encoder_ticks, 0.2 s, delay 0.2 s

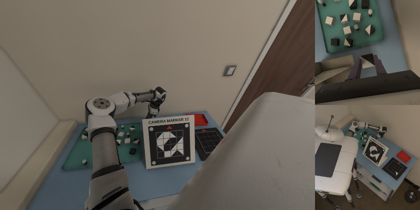R joints 9 105 109 80 -95 -92 -142, 698 -361 139, 20 31 -93, 83 -55 0, 35. Torso joints 671. Base. Head -40 37. Camera 236 -56 677, 61 -52 -60, -65 -76 0
2148,3241,3290,2961,969,1005,434,35,671,0,0,2048,1588,2468

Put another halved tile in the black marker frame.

2334,3217,3305,2813,911,954,316,1,671,0,0,2048,1588,2468
